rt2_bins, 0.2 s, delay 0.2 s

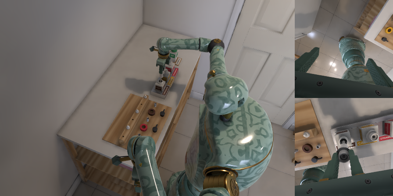R 344 -555 213, 0 1 -100, -25 -97 -1, 23. L 350 218 408, 0 0 -100, 0 -100 0, 110. Base. Camera 300 562 1292, 7 -63 -77, -99 -15 3

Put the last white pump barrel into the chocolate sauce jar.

0 128 128 126 128 128 128 212 128 128 128 128 128 128 0 128 128 128
